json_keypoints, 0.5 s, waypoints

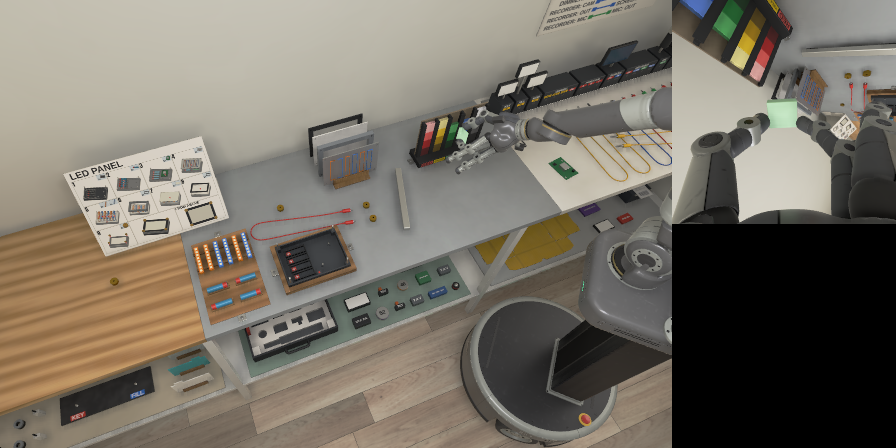R 605 -227 295, 80 -16 -58, -1 96 -27, 36, tips 0 -32 176, 30 111 168, 0 27 178, -30 109 169. Base. Camera 571 852 1334, 22 -50 -84, -92 -40 0
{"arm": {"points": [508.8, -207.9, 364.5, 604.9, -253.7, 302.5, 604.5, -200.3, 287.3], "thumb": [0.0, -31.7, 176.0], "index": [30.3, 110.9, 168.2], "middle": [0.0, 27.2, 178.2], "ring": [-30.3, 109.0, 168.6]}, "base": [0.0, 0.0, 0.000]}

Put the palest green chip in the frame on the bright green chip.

{"arm": {"points": [478.2, -253.7, 348.7, 578.0, -312.8, 312.1, 589.0, -274.8, 303.1], "thumb": [0.0, -27.1, 175.0], "index": [30.3, 115.4, 164.9], "middle": [0.0, 20.3, 176.9], "ring": [-30.3, 108.7, 168.8]}}
